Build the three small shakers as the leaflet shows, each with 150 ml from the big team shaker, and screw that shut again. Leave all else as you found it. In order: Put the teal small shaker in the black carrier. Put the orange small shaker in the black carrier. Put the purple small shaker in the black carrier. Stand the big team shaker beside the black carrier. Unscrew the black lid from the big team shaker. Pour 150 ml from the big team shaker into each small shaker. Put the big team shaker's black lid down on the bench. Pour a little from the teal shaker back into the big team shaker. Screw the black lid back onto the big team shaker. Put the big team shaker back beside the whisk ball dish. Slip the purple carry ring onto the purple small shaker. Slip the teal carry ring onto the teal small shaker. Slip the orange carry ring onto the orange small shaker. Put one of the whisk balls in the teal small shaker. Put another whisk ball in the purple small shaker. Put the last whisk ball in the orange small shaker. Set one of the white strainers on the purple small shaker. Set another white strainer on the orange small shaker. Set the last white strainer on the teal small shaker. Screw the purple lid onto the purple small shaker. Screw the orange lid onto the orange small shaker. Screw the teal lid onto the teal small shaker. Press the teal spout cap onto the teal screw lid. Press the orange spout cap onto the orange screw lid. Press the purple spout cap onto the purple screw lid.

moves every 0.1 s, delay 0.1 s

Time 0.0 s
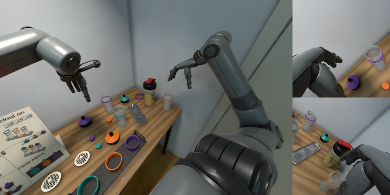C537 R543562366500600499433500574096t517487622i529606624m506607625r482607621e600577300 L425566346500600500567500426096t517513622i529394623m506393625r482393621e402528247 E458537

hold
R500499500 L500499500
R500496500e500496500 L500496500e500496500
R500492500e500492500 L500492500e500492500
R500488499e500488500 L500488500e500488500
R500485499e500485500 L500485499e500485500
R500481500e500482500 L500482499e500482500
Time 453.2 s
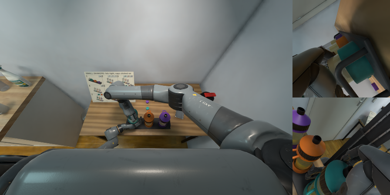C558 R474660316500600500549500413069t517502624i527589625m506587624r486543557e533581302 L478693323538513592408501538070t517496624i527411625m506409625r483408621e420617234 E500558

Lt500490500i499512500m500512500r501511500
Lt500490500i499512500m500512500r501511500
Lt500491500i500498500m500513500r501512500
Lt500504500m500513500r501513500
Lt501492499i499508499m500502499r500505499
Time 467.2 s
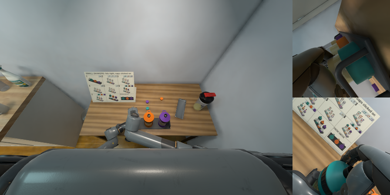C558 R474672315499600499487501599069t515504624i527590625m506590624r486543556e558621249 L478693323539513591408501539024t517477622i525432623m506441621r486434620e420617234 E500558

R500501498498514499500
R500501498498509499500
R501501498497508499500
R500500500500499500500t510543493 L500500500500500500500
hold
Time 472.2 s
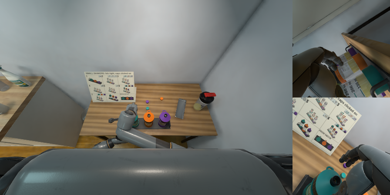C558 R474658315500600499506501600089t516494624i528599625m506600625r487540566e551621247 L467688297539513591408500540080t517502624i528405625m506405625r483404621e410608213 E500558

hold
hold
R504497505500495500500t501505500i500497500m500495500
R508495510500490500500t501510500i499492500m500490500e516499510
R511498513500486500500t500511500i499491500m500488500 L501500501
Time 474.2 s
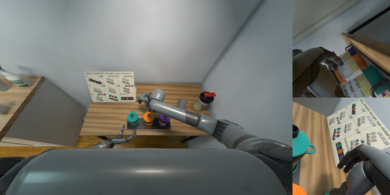C558 R496673343501600500416500554048t517514624i526579625m506579625r487540567e584603278 L467688297539513591408500540080t517502624i528405625m506405625r483404621e410609213 E500558

R514543516500482501500
R513544515500483501500
R510536512500488500500
R506526507500492500500
R503514502
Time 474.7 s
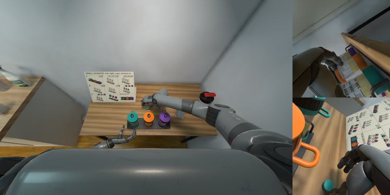C558 R502693350500600500405500530048t517514624i526579625m506579625r487540567e576598289 L467688297539514591408500540080t517502624i528405625m506405625r483404621e410609213 E500558

hold
hold
hold
R497511502
R494521503
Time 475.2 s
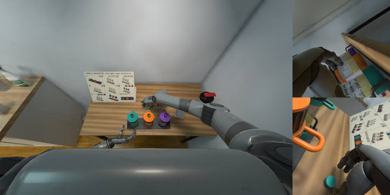C558 R503697351500600500404500527048t517514624i526579625m506579625r487540567e573599290 L467688297539513591408500540080t517502624i528405625m506405625r483404621e410609213 E500558

R494519502
R498513500
R500509499
R501507499
R501506500
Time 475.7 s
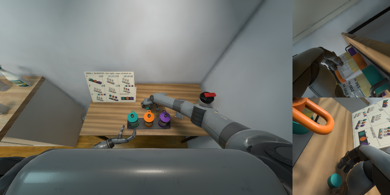C558 R501705352500600500404500527048t517514624i526579625m506579625r487540567e562601290 L467688297539513591408500540080t517502624i528405625m506405625r483404621e411609213 E500558

R500506500
R499504500
hold
Ri500501500
Rt499500500
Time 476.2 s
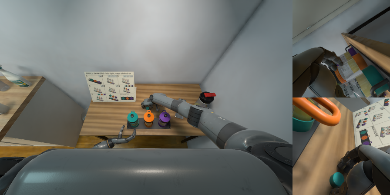C558 R501707352500600500404500527049t517514624i526578625m506579625r487540567e559602290 L467688297539513591408500540080t517502624i528405625m506405625r483404621e411609214 E500558

hold
R500501500
R500500500i500502500
hold
hold
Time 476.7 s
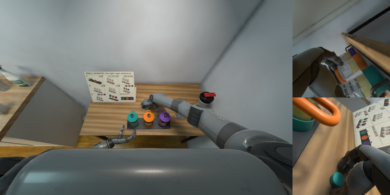C558 R501707352500600500404500527049t517514624i526579625m506579625r487540567e559602290 L467688297539513591408500540080t517502624i528405625m506405625r483404621e410609213 E500558

hold
Rt500506500i499495500m500494500
Rt500511500i499489500m500489500
Rt500512500i499488500m500488500
Rt501511500i499488500m500488500
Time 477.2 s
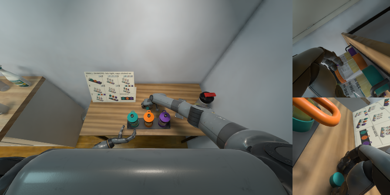C558 R501707352500600500404500527040t516518624i526575625m506574625r487540567e559602290 L467688297539513591408500540080t517502624i528405625m506405625r483404621e410609213 E500558

Rt501511500i499489500m500490500
Rt500507500i500497500m500495500
Rt501506498i500495499m500498499
Rt502520493i499489496m500493496r500500498
Rt504531487i499482493m500487493r500500497
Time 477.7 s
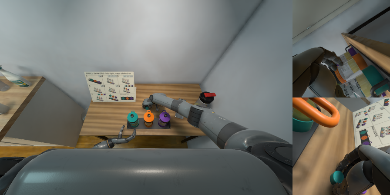C558 R501707352500600500404500527022t516526625i525567626m506562625r487540567e559602290 L467688297539513591408500540080t517502624i528405625m506405625r483404621e410609213 E500558

Rt505534486i498479492m500486493
Rt505533486i498477492m500486494r500500497
Rt505529489i498479493m500488495r500500497
Rt504523492i499482494m500491496r500500497
Rr500500497
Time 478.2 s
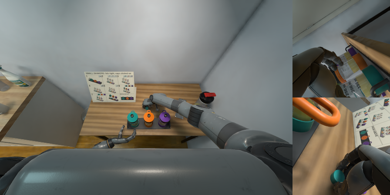C558 R501707352500600500404500527018t516529623i525567625m506560624r487540562e559602290 L467688297539513591408500540080t517502624i528405625m506405625r483404621e410609213 E500558

Rr500500497
R499493499
R497479496r500501498e530492504
R492466490
R486459482t504525491i498481494m500491496
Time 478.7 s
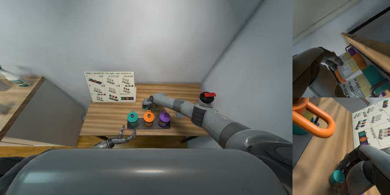C558 R501703351500600500404500527018t516528623i525566625m506559623r487541558e565600290 L467688297539513591408500540080t517502624i528405625m506405625r483404621e411609213 E500558

R482457476t505529489i498480493m500489495r500501499
R480456474t505532487i498478492m500488494
R480456474t505533486i498477492m500487494r500501499
R480456475
R480457475500500500500
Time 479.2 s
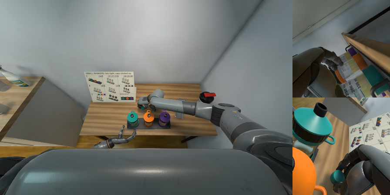C558 R492680339500600500404500527018t516529623i525566625m506559623r486542557e582596288 L467688297539513591408500540080t517502624i528405625m506405625r483404621e410609213 E500558

R480457476
R479460473
R477463470
R477473471
R480485475
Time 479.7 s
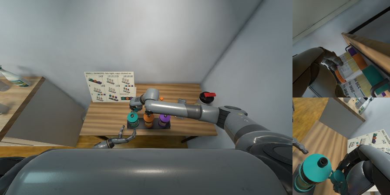C558 R480658324500600500404500527018t516529623i525566625m506559624r486543557e586597285 L467688297539513591408500540080t517502624i528405625m506405625r483404621e410609213 E500558

R487495483t506530488i498478492m500488494
R495499493t505523492i498482494m500492496
R499500499
Rm500492497
R500500500
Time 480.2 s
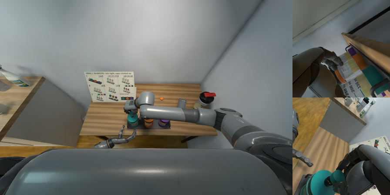C558 R474654316500600500404500527018t517528623i525567625m506559623r486543557e583599284 L467688297539513591408500540080t517502624i528405625m506405625r483404621e410609213 E500558

R500502499500500501500
R501505497499500501500
R501507497
R501508498
R500506499
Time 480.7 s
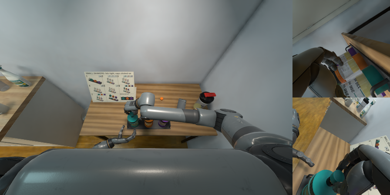C558 R475655315500600499404500527018t517528623i525567625m506559624r486543557e583600283 L467688297539513591408500540080t517502624i528405625m506405625r483404621e410609213 E500558

hold
hold
hold
R501502500
R501504500
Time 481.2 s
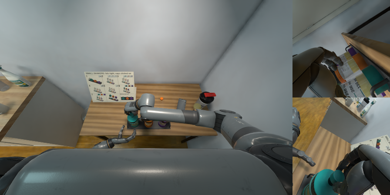C558 R474657315499600499404500527018t517528623i525567625m506559624r486543557e583600283 L467688297539513591408500540080t517502624i528405625m506405625r483404621e410609213 E500558

R501505500
R500505500
R500506500
R500506500
R500504500
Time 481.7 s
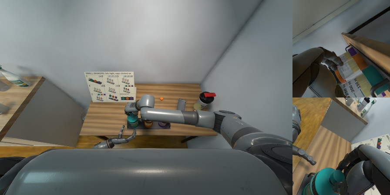C558 R475660315500600499404500527018t517528623i525567625m506559624r486543557e583601282 L467688297539513591408500540080t517502624i528405625m506405625r483404621e410609213 E500558

R500503499
R500503499
R500504500
R501505500t503525491i498480493
R501506500t504528490i498479493m500490496
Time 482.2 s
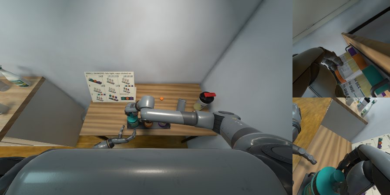C558 R474661315499600499404499527018t517528623i525566625m506559624r486543557e582601282 L467688297539513591408500540080t517502624i528405625m506405625r483404621e410609213 E500558

R501507500t504532488i498477492m500489495
R501507499t505533487i498476491m500488494
R501508499
R501509499
R500500500500500500500
